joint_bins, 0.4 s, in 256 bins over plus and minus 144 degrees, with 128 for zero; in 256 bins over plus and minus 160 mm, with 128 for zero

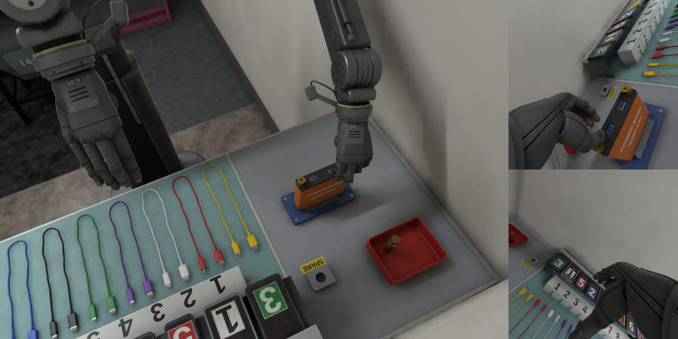R joints 137 5 -113 101 -84 67 -87, 468 73 379, 0 0 -100, 100 0 0, 81, tips 13 -10 103, 18 89 104, 3 90 105, -11 90 102, -24 88 86. L joints 58 81 -74 94 94 -39 -17, 503 427 131, 0 1 -100, -91 41 0, 15, tips 16 -30 103, 20 -57 105, 5 -58 105, -9 -34 55, -18 -33 50. Torso joints 783. Base. Camera 805 148 774, -50 16 -85, 39 92 -6

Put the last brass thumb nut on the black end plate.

128 128 128 128 128 128 128 255 128 128 128 128 128 128 128 128 128 128 128 128 128 128 128 128 127 128 127 123 128 136 92 126 133 129 128 128 128 128 128 128 128 128 128 128 128 128 128 128 128 128
